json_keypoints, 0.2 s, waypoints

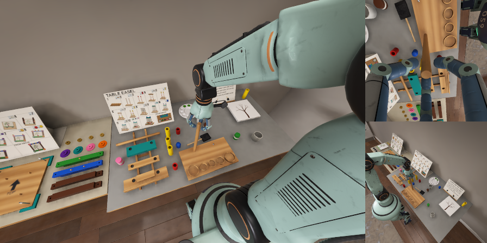R 335 15 1103, -1 -1 -100, -78 63 0, 30, tips 0 -23 146, 20 11 147, -20 11 146. Base. Head -17 53. Camera 40 188 1562, 58 -18 -79, -30 -96 0
{"arm": {"points": [336.6, 15.7, 1222.7, 354.5, -1.0, 1102.6, 316.0, 30.4, 1102.8], "thumb": [0.0, -22.7, 146.3], "index": [20.1, 11.2, 146.6], "middle": [-19.8, 11.4, 146.4]}, "base": [0.0, 0.0, 0.000], "head": [-0.300, 0.918]}

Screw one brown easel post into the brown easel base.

{"arm": {"points": [336.3, 15.7, 1223.0, 354.6, -0.9, 1102.9, 315.6, 30.3, 1103.0], "thumb": [0.0, -23.3, 146.4], "index": [19.5, 11.5, 146.7], "middle": [-20.4, 12.0, 146.5]}, "base": [-0.1, -0.1, 0.000], "head": [-0.299, 0.918]}
